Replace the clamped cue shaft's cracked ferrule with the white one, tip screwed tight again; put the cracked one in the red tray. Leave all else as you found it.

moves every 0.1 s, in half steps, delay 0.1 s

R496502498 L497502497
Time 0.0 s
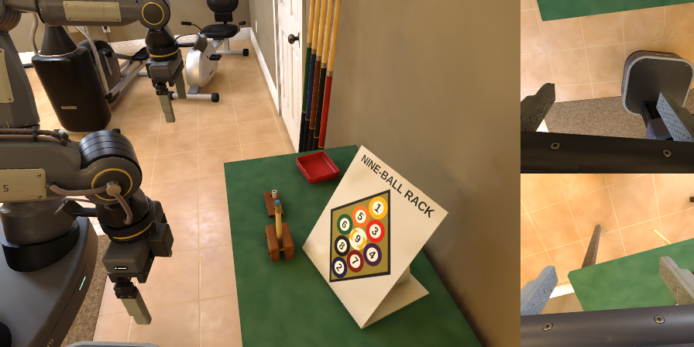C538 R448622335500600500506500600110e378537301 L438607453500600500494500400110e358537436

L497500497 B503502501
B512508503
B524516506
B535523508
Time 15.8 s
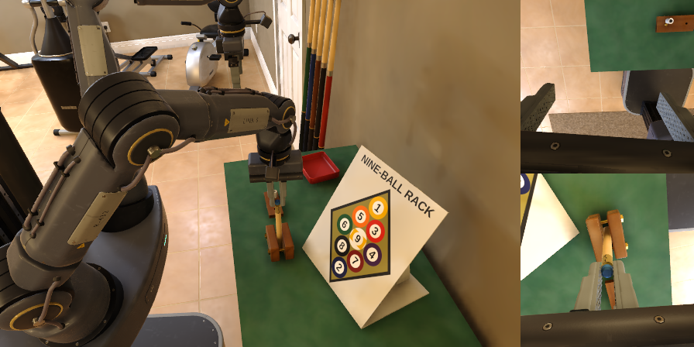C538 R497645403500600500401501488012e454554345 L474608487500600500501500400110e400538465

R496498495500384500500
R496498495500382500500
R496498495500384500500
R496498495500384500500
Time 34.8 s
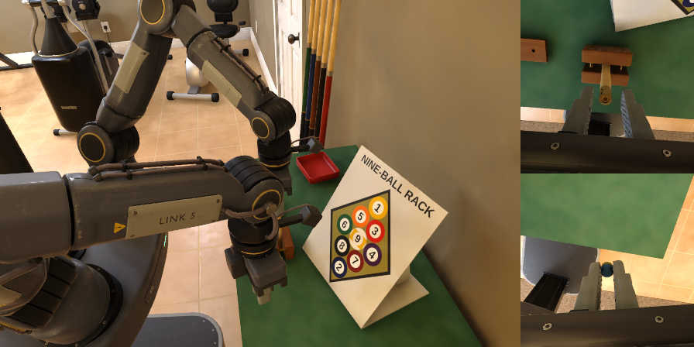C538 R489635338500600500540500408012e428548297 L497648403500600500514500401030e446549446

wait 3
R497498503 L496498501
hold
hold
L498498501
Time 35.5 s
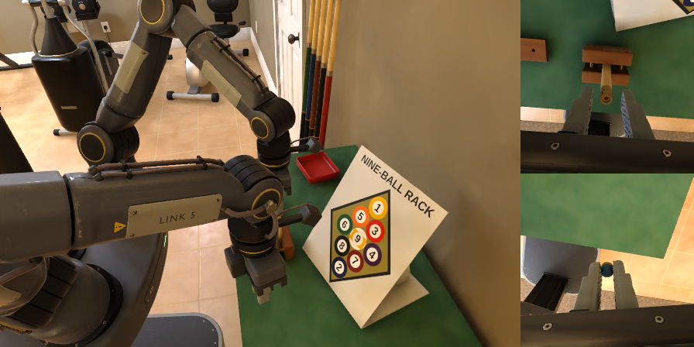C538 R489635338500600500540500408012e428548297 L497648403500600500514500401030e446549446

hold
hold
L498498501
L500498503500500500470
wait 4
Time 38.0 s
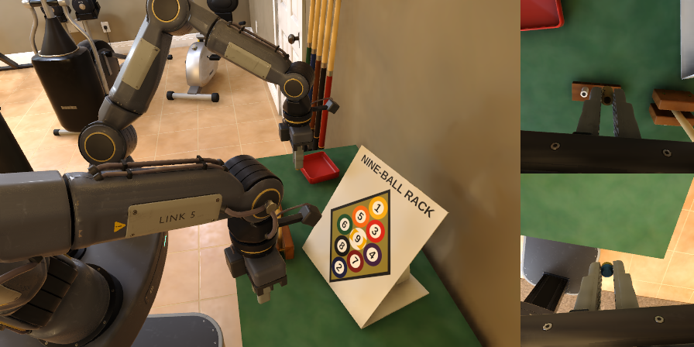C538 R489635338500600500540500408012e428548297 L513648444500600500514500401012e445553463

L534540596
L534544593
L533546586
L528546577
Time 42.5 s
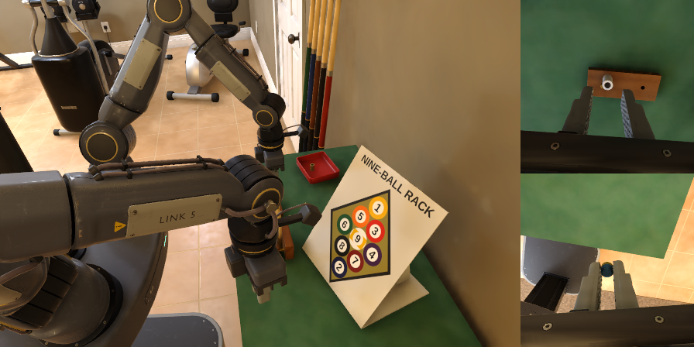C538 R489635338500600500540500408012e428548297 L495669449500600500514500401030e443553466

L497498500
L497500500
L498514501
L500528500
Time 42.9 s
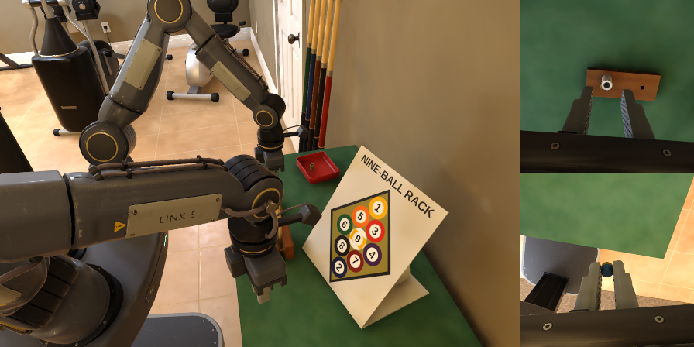C538 R489635338500600500540500408012e428548297 L495670449500600500514500401030e444554466

L500532500
L497530500500502500500
L497522500
L497516500
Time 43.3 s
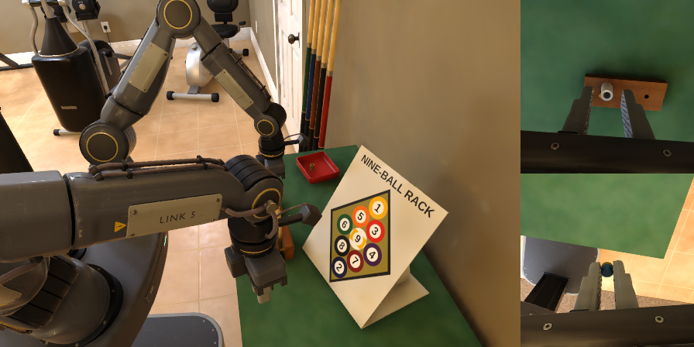C538 R489635338500600500540500408012e428548297 L495676449500600500514500401030e448556465

L498508501
hold
hold
L499498498500500500470
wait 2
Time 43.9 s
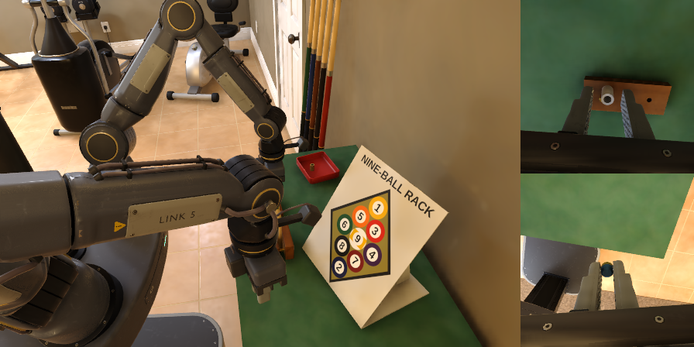C538 R489635338500600500540500408012e428548297 L495677449500600500514500401030e449557465

hold
hold
hold
hold
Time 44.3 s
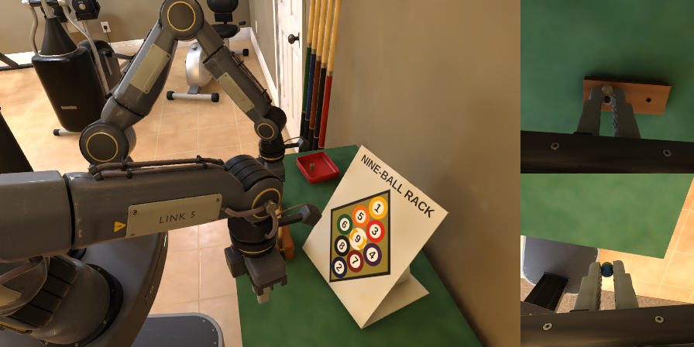C538 R489635338500600500540500408012e428548297 L495677449500600500514500401012e449557465

hold
hold
hold
L498500501
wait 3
L497490500
L497478500
L499462498
L499446496
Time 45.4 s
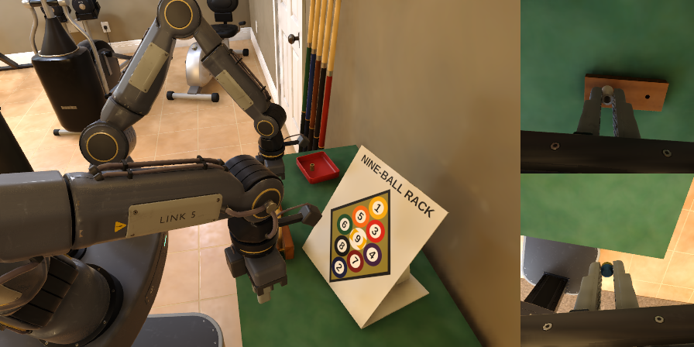C538 R489635338500600500540500408012e428548297 L495673449500600500514500401012e447555465

L499426487
L499410474
L500406463e458470494
L500408457
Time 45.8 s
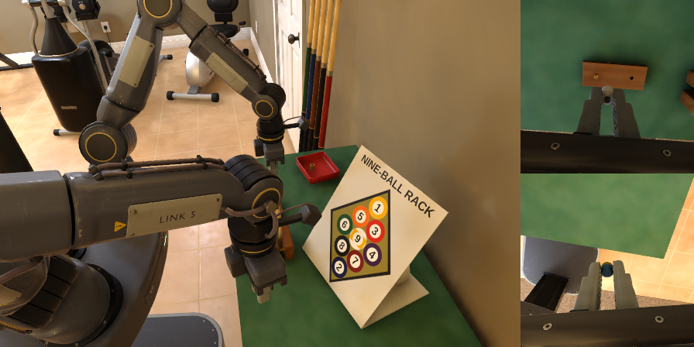C538 R489635338500600500540500408012e428548297 L495658445500600500514500401012e439550464

L502410448
L500418436
L501440419
L502462408
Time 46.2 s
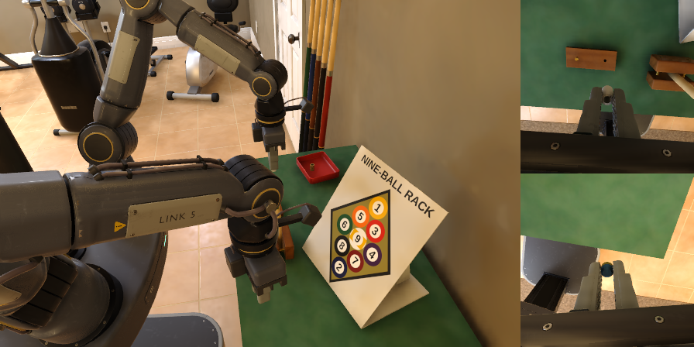C538 R489635338500600500540500408012e428548297 L496640433500600500514500401012e433545462

L502484402
L502496400
L500506409
L501512425
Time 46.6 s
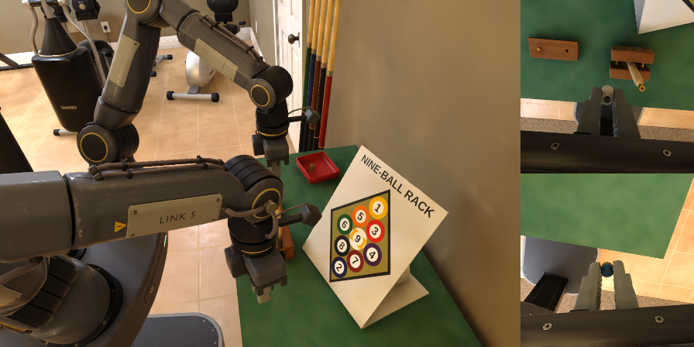C538 R489635338500600500540500408012e428548297 L497638410499600501514501401012e439546452

L500520452
L499522477
L498516494
L499506498
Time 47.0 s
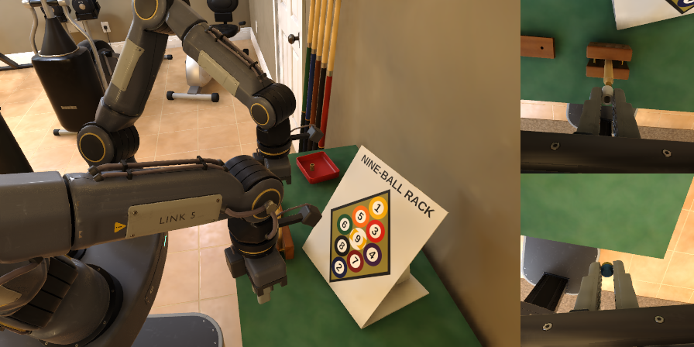C538 R489635338500600500540500408012e428548297 L497642403500600500514500401012e443547448

L498502501
hold
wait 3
L498500501
L498502501
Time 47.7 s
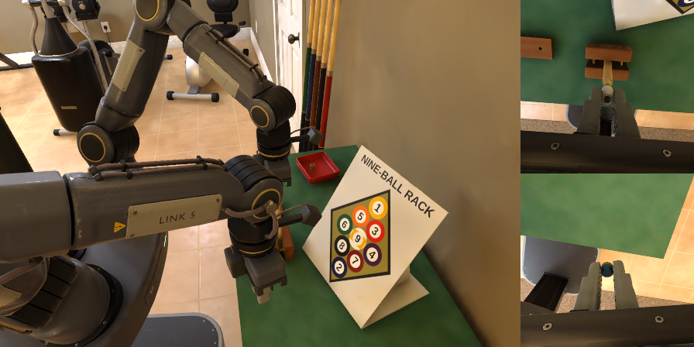C538 R489635338500600500540500408012e428548297 L497642403500600500514500401012e443547448

L497504500
L497506500
L498506501
R498500501
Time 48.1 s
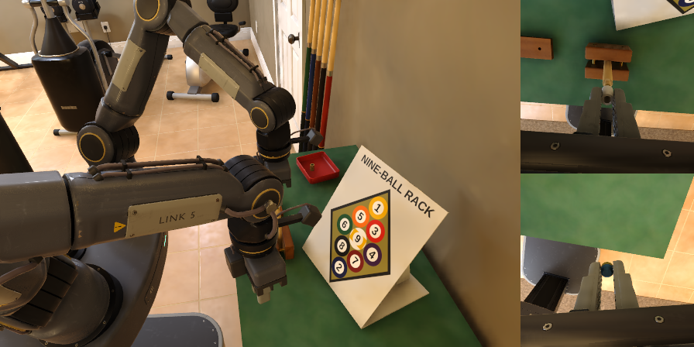C538 R488635338500600500540500408012e428548297 L497643403500600500514500401012e444547447

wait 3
L498504501
L500502500
hold
L500502500
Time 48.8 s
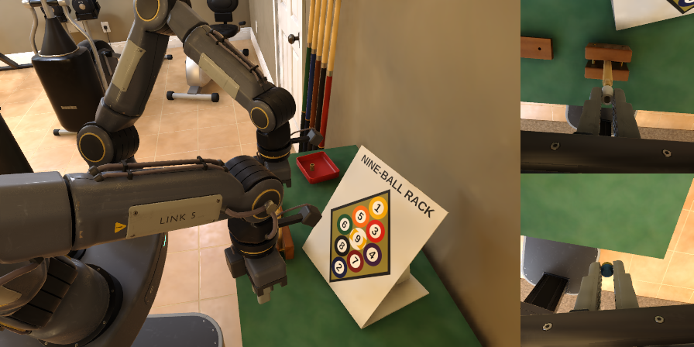C538 R489636338500600500540500408012e429548297 L497643403500600500514500401012e444548447

L498500501
L498500501
hold
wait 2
L497508500
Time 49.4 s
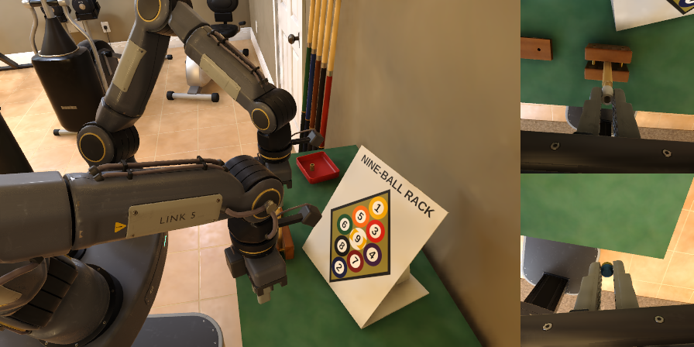C538 R489635338500600500540500408012e429548297 L497644403500600500514500401012e444548447

L497518500
L496520501
L497516503500500500519
L498510501
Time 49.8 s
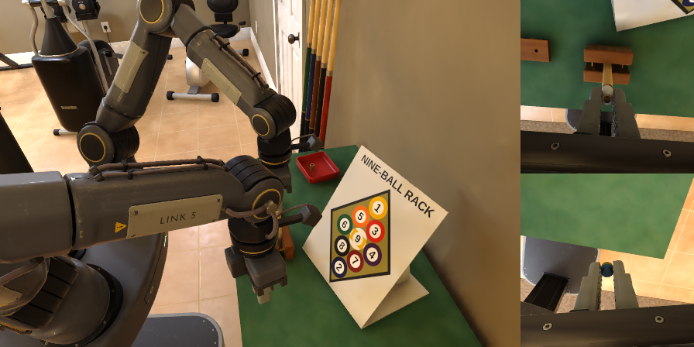C538 R489636338500600500540500408012e429548297 L497647403500600500514500401012e445548447

hold
hold
hold
hold
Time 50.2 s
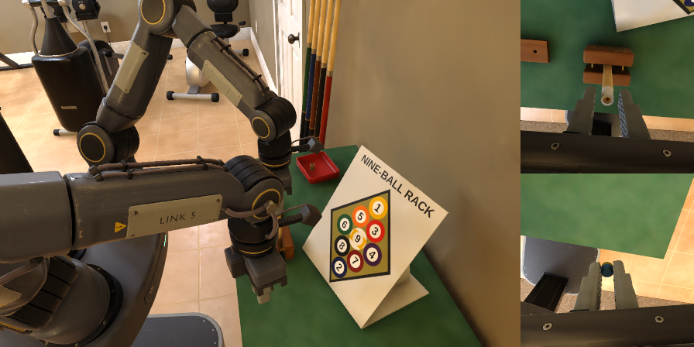C538 R489636338500600500540500408012e429548297 L497648403500600500514500401030e446549447

hold
hold
L497482500
R498498504 L497462503
R500498521500492500500 L494446508
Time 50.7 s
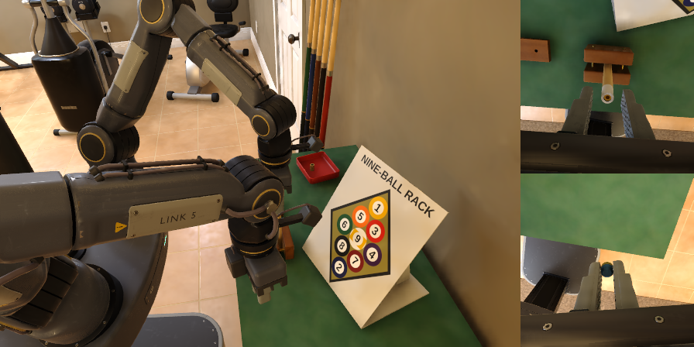C538 R489636338500600500540500408012e429548297 L497646403500600500514500401031e445549447

R503498543500484500500 L487440522
R507500568500480500500 L477448547
R511500589500480500500 L464462571
R512500601500480500500 L456474589
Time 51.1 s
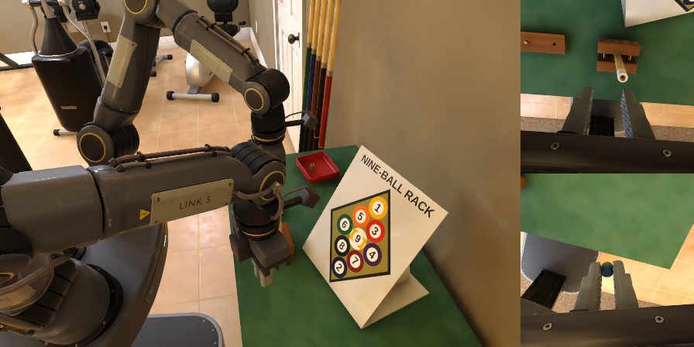C538 R490636349500600500549500413012e434549299 L494635410500600500513500401031e438544451

R512500604502480499500 L454484593
R511500600502480499500 L453488592
R512500599502480499500 L455490591
R511502600500480500500 L453490592
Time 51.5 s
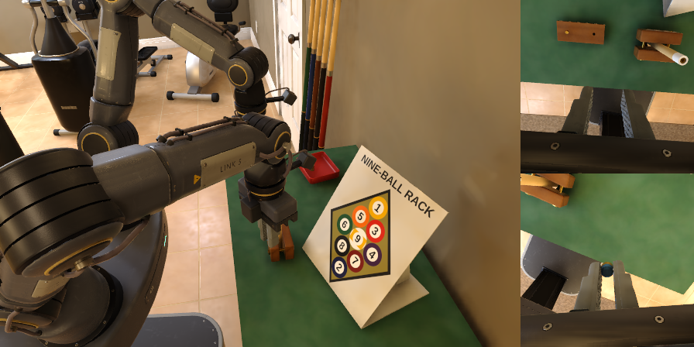C538 R493636370500600500562500421012e448554308 L484632429500600500513500401031e423540460

R512502601500480500500 L452490593
R512502599502480499500 L455488591
R512504596502480499500 L455488588
R509512583502480499500 L460490578
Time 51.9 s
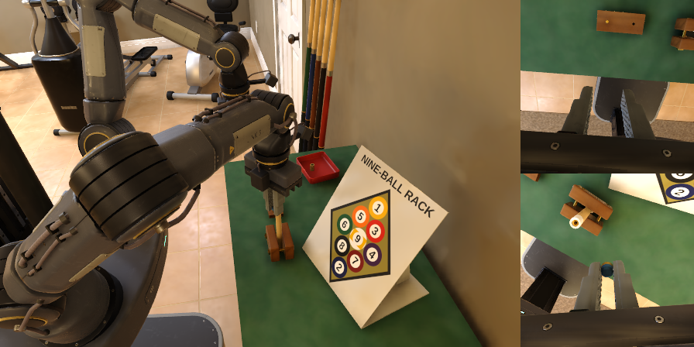C538 R496636392500600500573500431012e459560322 L475630449500600500513500401031e407538465

R507522563500480497500 L466492564
R505526536502480499500 L474494547
R502526514500482500500 L483496529
R498516501500488500500 L491496514
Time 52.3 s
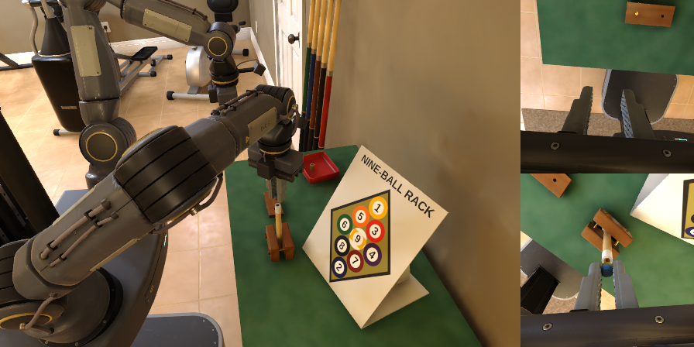C538 R497641403500600500582500443012e465565333 L469628461500600500513500401031e398538465

R496508498
hold
hold
hold
hold
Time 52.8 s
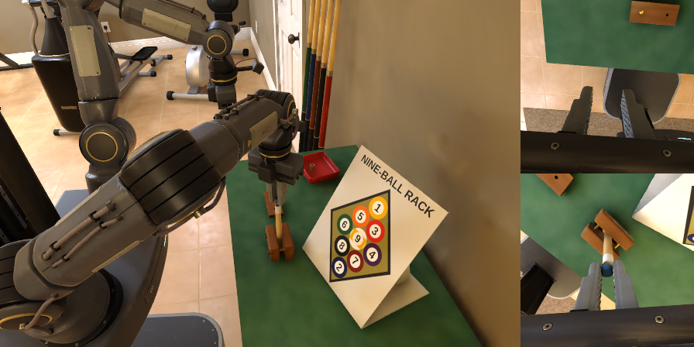C538 R497643403500600500584500446012e466567334 L468628462500600500514500401031e397537465

hold
R499498496 L499498496
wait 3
R497500497
R496502495
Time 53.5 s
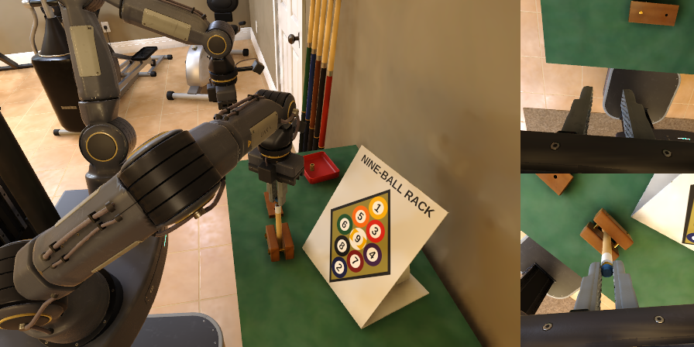C538 R497643403500600500584500446012e466567333 L468628462500600500513500401031e397537465

R496504495
R497504497
R499506498
R499506498
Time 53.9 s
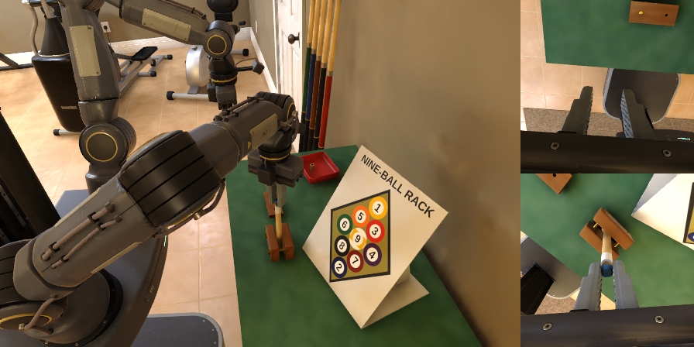C538 R497644403500600500584500446012e466567333 L468628462500600500514500401031e397537465

hold
hold
R499502498500550500500
R499502498500598500500
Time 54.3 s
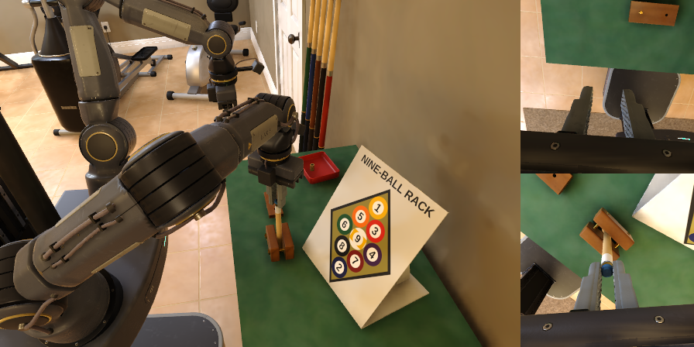C538 R497645403500600500582500443012e466567333 L468628462500600500514500401031e397537465

R499502498500620500500
R499502498500624500500e483480515
R500502497500624500500
R499502496500624500500
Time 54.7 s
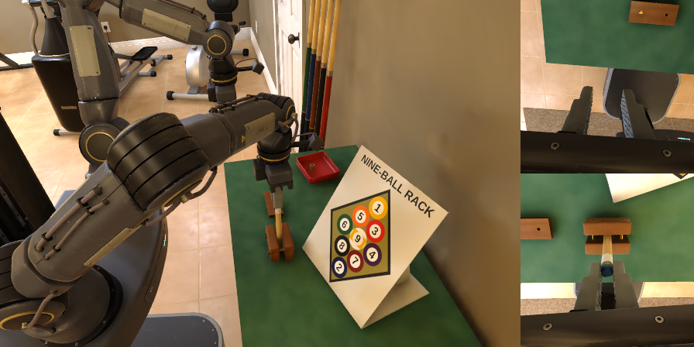C538 R497645403500600500500500400012e462562337 L468628462500600500514500401031e397537465

R499502496499626498500
R499502496497624500500
R499502496498624501500
R498502494500620500500
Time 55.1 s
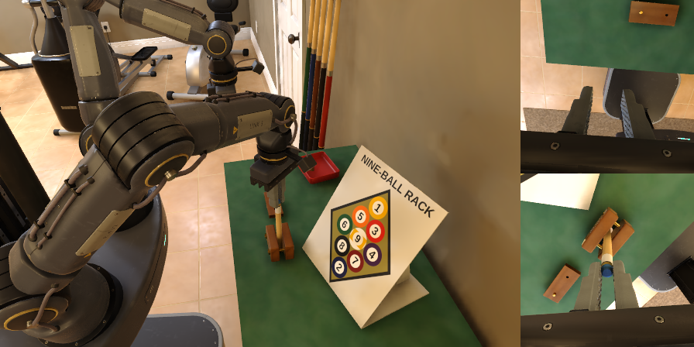C538 R497645403500600500422500437012e458557341 L468628462500600500514500401031e397537465

R498502494500624500500
R498502494498624501500
R496502493498622501500
R496502493498624501500
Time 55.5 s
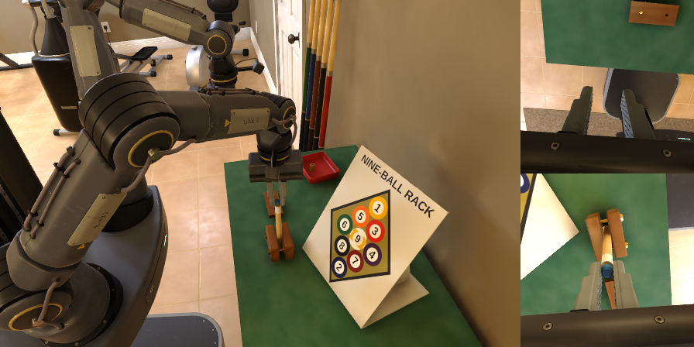C538 R497645403501600501402500521012e453553346 L468628462500600500514500401031e397537465

R496502493498624501500
R495502494498626501500
R495502494498624501500
R495502494500624503500
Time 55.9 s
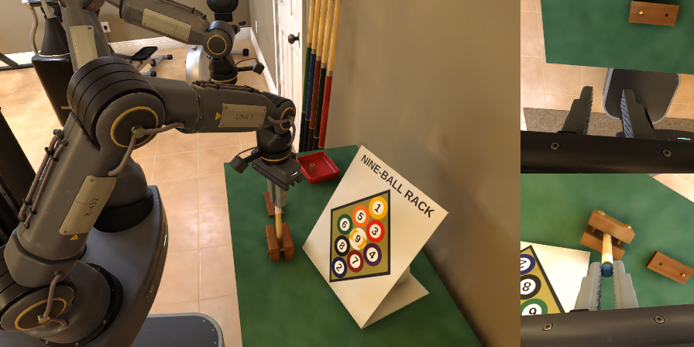C538 R498645403501600500455500589012e448551352 L468628462500600500514500401031e397537465

R493502495500624503500
R493502495500622503500
R493502495500624503500
R493502495500624503500
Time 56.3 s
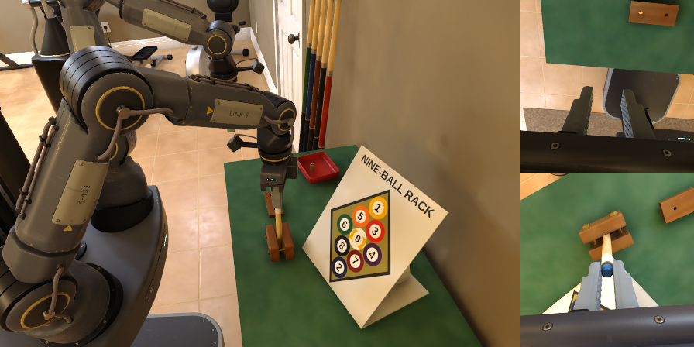C538 R498645403501600500531499595012e444550357 L468628462500600500514500401031e397537465

R495502497498622501500
R495502497498622501500
R495502497500622500500
R496502498500624500500
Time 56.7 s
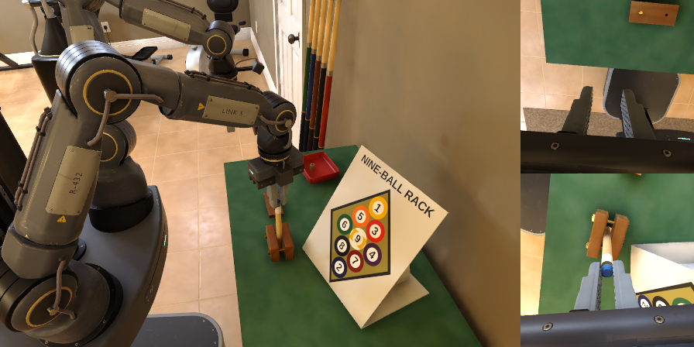C538 R497645403500600500593500537012e439549364 L468628462500600500514500401031e397537465

R496502498498624501500
R496502498500622500500
R496502498500622500500
R497502497500614500500
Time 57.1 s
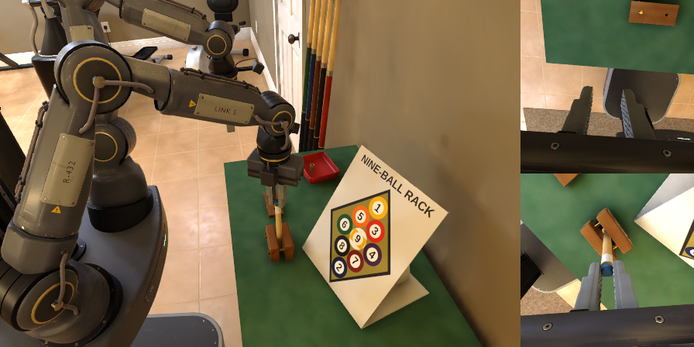C538 R497645403500600500587500450012e434550372 L468628462500600500514500401031e397537465

R499502498500574500500
hold
hold
hold
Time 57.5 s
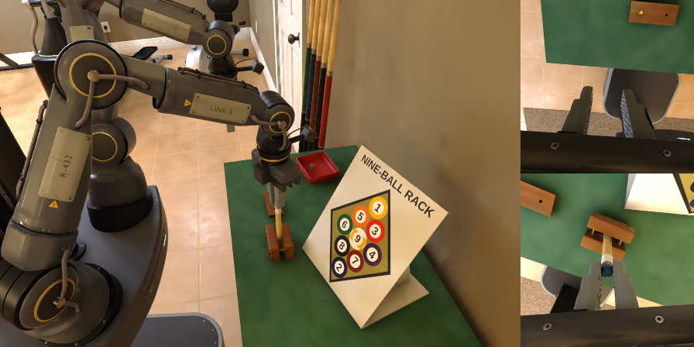C538 R497645403500600500558500418012e431552377 L468628462500600500514500401031e397537465

R499502498500502500510
R499502498500502500509
R499502498500500500500
hold
hold
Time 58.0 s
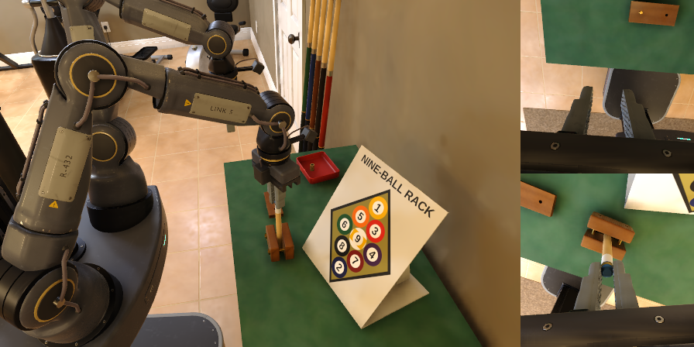C538 R497645403500600500557500418016e431552377 L468628462500600500514500401031e397537465

hold
R496498498500492500500
R497498497500452500500
R499498498500408500500
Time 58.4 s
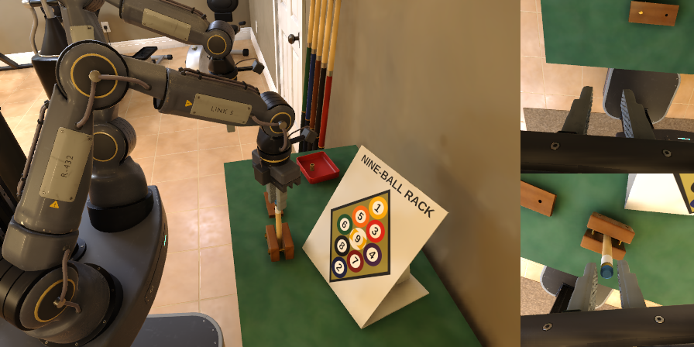C538 R497645403500600500559500419021e431552377 L468628462500600500514500401031e397537465

R500498497500384500500
R499498498500382500500
R499498498502380499500
R499498498502380499500
